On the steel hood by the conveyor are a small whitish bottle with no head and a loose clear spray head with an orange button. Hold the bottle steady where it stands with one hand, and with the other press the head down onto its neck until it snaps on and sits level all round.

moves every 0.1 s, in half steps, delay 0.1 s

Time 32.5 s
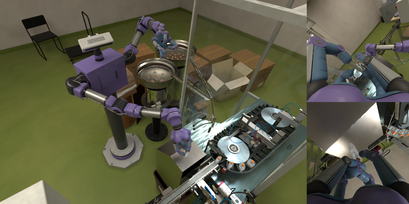C545 R549755391532586461555449434000t500521650i518500681m500478606r477500680 L517636501513515402401492486015t500500679i534500632m500466632r466500632

L462420409
L460418405506518499500
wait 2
Ri502500500m500498500r498500500
hold
Ri502500500r498500500
Ri502500500r498500500
Ri502500500r498500500
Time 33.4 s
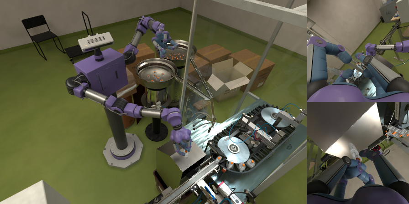C545 R549755391532586461555449434000t500521651i520500681m500477606r475500680 L517636501513515402401492486015t500500679i534500632m500466632r466500632

Ri502500500r498500500
Rt500504496i502500500r498500500
Rt500503496i502500500r498500500
Ri502500500r498500500
Ri502500500r498500500
Rt500504495i502500500r498500500
Ri502500500r498500500
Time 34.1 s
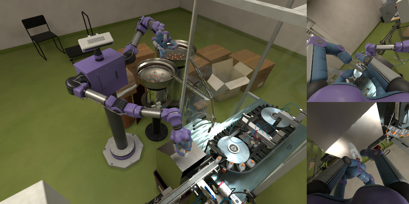C545 R549755391532586461555449434000t500521649i524500681m500477606r471500680 L517636501513515402401492486015t500500679i534500632m500466632r466500632

Ri502500500r498500500
Rt500507490i500500498m500497505r491500499 L463422413506516496500
R500498500 L466428427507514491500
R500496500r491500498 L471436442507512485500
R500494500m500498506r490500499 L474442456508510481500
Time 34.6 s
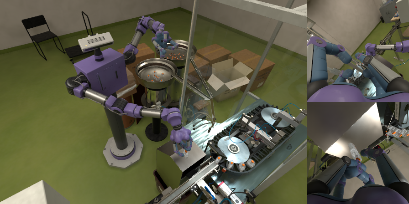C545 R549755391532586460555449434000t500521649i524500679m500476606r463500679 L517636501513514402401492486015t500500679i534500632m500466632r466500632

Rr489500500 L482454475512506479500
R500496500m500499507r487500501 L493470493518502478500
R498494500r486500501 L502490506521500486500
Rt500508490r488500500 L514506519523498488500
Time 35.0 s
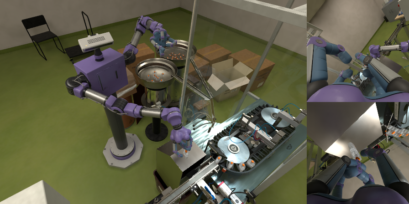C545 R549753391533586460555449434000t500521648i524500679m500476607r450500679 L514632501515509402401504485015t500500679i534500632m500466632r466500632

R500490500 L509498531517496483500
R500472500 L500476548513494469500
R498460502502502498500t500507491 L492456569516492454500
R488458503510508495500 L481440588518486450500
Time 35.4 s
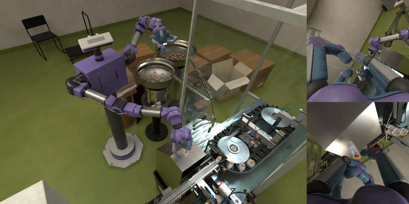C545 R549750391533586461554449433000t500521648i524500679m500476606r441500679 L516629510522517404405525483015t500500679i534500632m500466632r466500632

R480464500518514494500t500507491 L470434597516482452500
R476474496525520492500 L458438602511484461500
R469484491529526489500 L449444605506486473500
R466492483529530489500 L449448607499486486500
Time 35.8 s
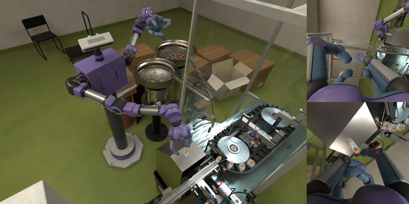C545 R545743391534589469543456421000t500520648i524500679m500476606r440500679 L509616531538517409420555477015t500500679i534500632m500466632r466500632

R466500475529530489500t500508491 L453450610494486497500
R470504472531530489500t500508490 L464452615492488501500
R476508472531532487500t500508490 L478456616490492503500
R482510473531532487500t500507491 L496462613490496505500
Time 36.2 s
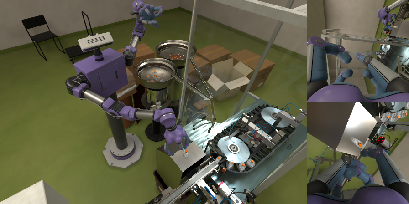C545 R538743387536591481520472406000t500521648i524500679m500476606r440500679 L501605555547510412425557466015t500500679i534500632m500466632r466500632

R486514479529530488500 L514474589495502508500
R493514485525524488500 L533492537501510512500
R495512488523520488500 L548506494503518514500
R501512490521520488500 L555514467505520514500
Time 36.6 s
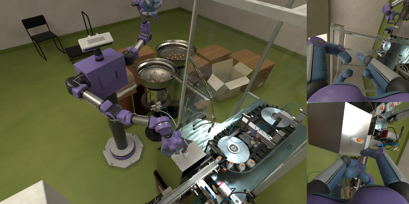C545 R536745383541591491498491400000t500520649i524500679m500475606r440500679 L505601569543510410420551468015t500500679i534500632m500466632r466500632

R503514492521518488500 L550520448505520512500
R502510496521518488500t500508491 L539524436505520510500
R505510494521518488500t500508490 L536528433505520508500
R508510495519516490500t500508491 L535528439504518506500
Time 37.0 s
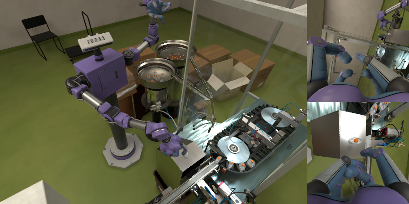C545 R537748382548588499484507402000t500521648i524500679m500476606r440500679 L515605557527516405413545482015t500500679i534500632m500466632r466500632

R506506498517514491500t500507491 L525526444502516504500
R508504499517512489500t500507492 L524526446501514506500
R510508497519514488500 L523528444501514506500
R508506495519514488500 L521532442501514506500
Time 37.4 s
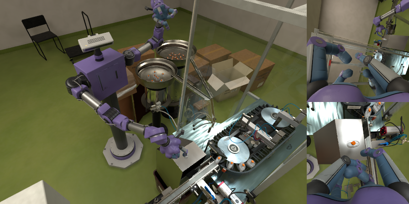C545 R539749382555583505475522406000t500520649i524500679m500475606r440500679 L520611545515519403409542494015t500500679i534500632m500466632r466500632

R508506497519514488500 L521534440501516506500
R510506497523516486500 L524540434499516510500
R513504493529520484500t500508490 L525550420498518518500
R511502487533524483500 L529560411498516522500
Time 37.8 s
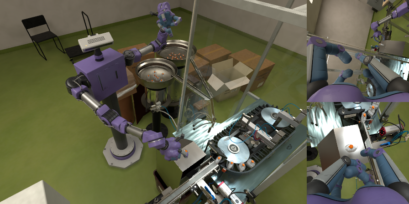C545 R541750381563577510467539414000t500521648i524500679m500476607r440500679 L524619531502519402407536505015t500500679i534500632m500466632r466500632

R509502483535524481500 L536568407496510522500
R505502484535524481500t500507491 L538570406496506518500
R498500480535524481500 L530570407497502516500
R496502476535522483500t500507491 L515560412499496516500
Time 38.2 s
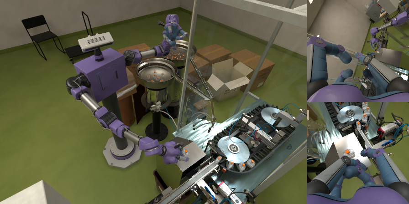C545 R543749378575564515460563434000t500521649i524500679m500476606r440500679 L531633511492515402403521512015t500500679i534500632m500466632r466500632

R488508477537520485500 L482530435503488512500
R483506485537518485500 L456500460507482507500
R482514496537516487500 L451482472507480507500
R485520507535510491500t500508490 L458480473505482510500
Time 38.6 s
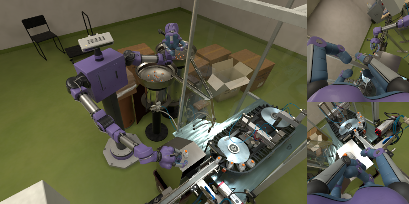C545 R541751374584551519460582459000t500521648i524500679m500476606r440500679 L527638498498517402401513504015t500500679i534500632m500466632r466500632

R488520521532506493500 L462482473503486510500
R494520527528502494500 L469488470501488510500
R498518528524500494500t500507491 L476492472499490512500
R502512524518500496500t500507492 L480494478499492512500
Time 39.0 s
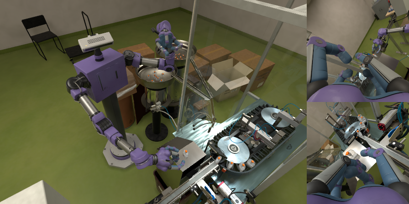C545 R539754379587541526463591481000t500521648i524500679m500476606r440500679 L519635493507519402400505494015t500500679i534500632m500466632r466500632

R506512518512500499500 L487496483499492512500
R505508510508500499500 L491498489499494510500
R502502504
hold
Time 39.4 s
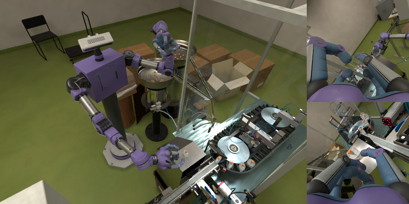C545 R540756382588538529464593488000t500520649i524500679m500476606r440500679 L517634489510519402401497489015t500500679i534500632m500466632r466500632

Rt500508490 L500500500
hold
R502502500t500505494m500500502
R510508503t500505494
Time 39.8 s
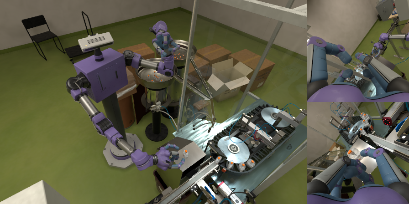C545 R540756382588538529464593488000t500521648i524500679m500476606r440500679 L517634489510519402401497489015t500500679i534500632m500466632r466500632

R521516506500502500500
R527520510m500500502
R527524512
R525520510m500500502
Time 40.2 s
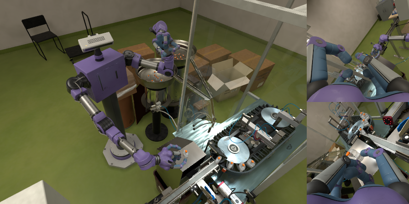C545 R545760384588538529464593489000t500521649i524500679m500476605r440500679 L517634489510519402401497489015t500500679i534500632m500466632r466500632

R523518506
R516514505t500505494
R512510505m500499501
hold
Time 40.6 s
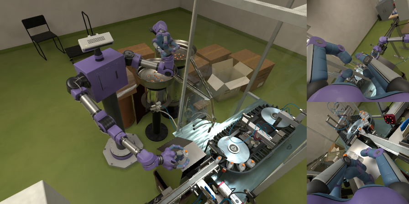C545 R549763385588538528464593489000t500521648i524500679m500477605r440500679 L517634489510519402401497489015t500500679i534500632m500466632r466500632

hold
Rt500505494
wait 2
Ri498500500r503500501
hold
R502500500i498500500
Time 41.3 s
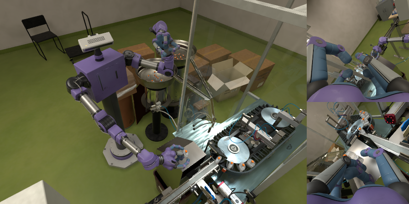C545 R549763385588538528464593489000t500521648i524500679m500477605r441500679 L517634489510519402401497489015t500500679i534500632m500466632r466500632

Ri498500500r504500500
R500500500i498500500r504500500
Ri498500500r504500500
Ri498500500r504500500
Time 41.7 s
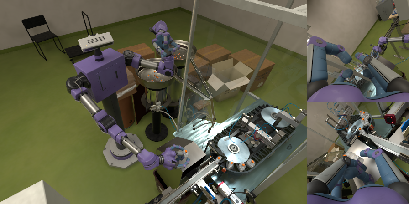C545 R549763385588538528464593489000t500521648i522500679m500477605r446500680 L517634489510519402401497489015t500500679i534500632m500466632r466500632

Ri498500500r504500500
Ri498500500r504500500
Ri498500500r504500500
Ri498500500r505500500
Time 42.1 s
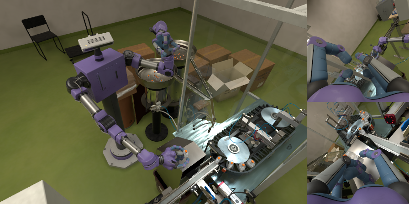C545 R549764385588538528464593489000t500521648i519500679m500477605r450500680 L517634489510519402401497489015t500500679i534500632m500466632r466500632

Ri498500500r504500499
Ri498500500r503500499
Ri498500500 L500502498
Ri498500500 L495510486500498504500
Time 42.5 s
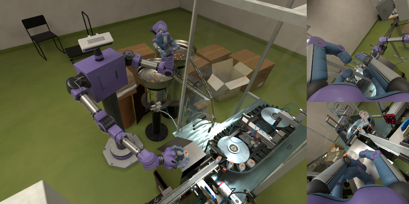C545 R549764385588538528464593489000t500522648i517500680m500477605r454500679 L517634489510519402401497489015t500500679i534500632m500466632r466500632

Ri498500500 L489520469503496508500
Ri498500500 L482530451503496510500
Ri498500500r502500500 L475538440501496512500
Ri498500500 L474546434501496514500
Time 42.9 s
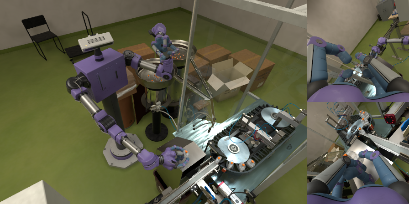C545 R549764385588538528464593489000t500521649i516500680m500477604r454500679 L514639482511521403401492487015t500500679i534500632m500466632r466500632

Rr503500500 L476550430503496516500
Ri498501500 L482550429506496518500
L494550426508492519500
Rr503500499 L508554423512488521500
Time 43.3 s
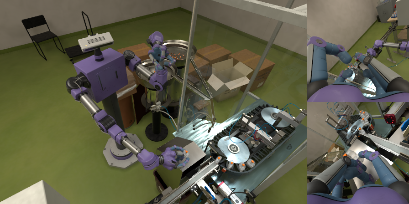C545 R549763385588538528464593489000t500522648i516500681m500477605r455500679 L509650467511524404403480484015t500500679i534500632m500466632r466500632

Ri497501499 L521558414516486523500
L534562407522484524500
L544566402526482524500
L548566402528482522500
